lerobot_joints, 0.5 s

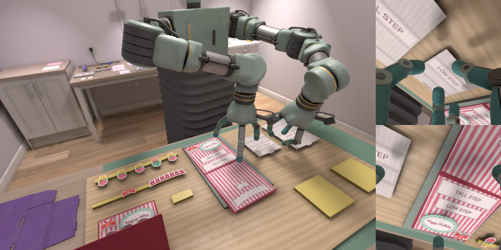R joints 94 25 -110 102 -116 89 -34, 480 -112 72, -1 -6 -100, -11 -99 6, 142, tips 0 -80 146, 70 40 147, -70 40 146. L joints 82 7 -91 57 -122 119 -6, 527 43 67, -34 2 -94, 90 -26 -33, 40, tips 0 28 146, 25 -14 147, -24 -14 147. Torso joints 378. Base. Camera 850 -472 459, -76 37 -53, 47 88 -6
{"right_j1.pos": 94.5, "right_j2.pos": 25.0, "right_j3.pos": -110.0, "right_j4.pos": 101.6, "right_j5.pos": -116.5, "right_j6.pos": 89.3, "right_j7.pos": -34.1, "right_grip.pos": 100, "right_thumb_x.pos": 0.0, "right_thumb_y.pos": -80.4, "right_thumb_z.pos": 146.3, "right_index_x.pos": 70.0, "right_index_y.pos": 40.1, "right_index_z.pos": 146.7, "right_middle_x.pos": -69.8, "right_middle_y.pos": 40.3, "right_middle_z.pos": 146.3, "left_j1.pos": 81.6, "left_j2.pos": 7.0, "left_j3.pos": -91.5, "left_j4.pos": 56.5, "left_j5.pos": -121.6, "left_j6.pos": 119.5, "left_j7.pos": -6.0, "left_grip.pos": 28, "left_thumb_x.pos": 0.0, "left_thumb_y.pos": 28.2, "left_thumb_z.pos": 146.4, "left_index_x.pos": 24.5, "left_index_y.pos": -14.3, "left_index_z.pos": 147.0, "left_middle_x.pos": -24.3, "left_middle_y.pos": -13.8, "left_middle_z.pos": 147.1, "t1.pos": 377.7, "forward.pos": 0.0, "left.pos": 0.0, "turn_left.pos": 0.0}

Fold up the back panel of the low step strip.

{"right_j1.pos": 93.3, "right_j2.pos": 23.8, "right_j3.pos": -110.9, "right_j4.pos": 100.0, "right_j5.pos": -117.2, "right_j6.pos": 88.1, "right_j7.pos": -36.2, "right_grip.pos": 100, "right_thumb_x.pos": 0.0, "right_thumb_y.pos": -80.3, "right_thumb_z.pos": 146.4, "right_index_x.pos": 69.8, "right_index_y.pos": 39.9, "right_index_z.pos": 146.0, "right_middle_x.pos": -69.8, "right_middle_y.pos": 40.2, "right_middle_z.pos": 146.3, "left_j1.pos": 81.6, "left_j2.pos": 7.0, "left_j3.pos": -91.4, "left_j4.pos": 56.6, "left_j5.pos": -121.6, "left_j6.pos": 119.4, "left_j7.pos": -6.0, "left_grip.pos": 28, "left_thumb_x.pos": 0.0, "left_thumb_y.pos": 27.8, "left_thumb_z.pos": 147.1, "left_index_x.pos": 24.5, "left_index_y.pos": -14.1, "left_index_z.pos": 147.1, "left_middle_x.pos": -24.2, "left_middle_y.pos": -13.8, "left_middle_z.pos": 147.1, "t1.pos": 377.7, "forward.pos": 0.0, "left.pos": 0.0, "turn_left.pos": 0.0}
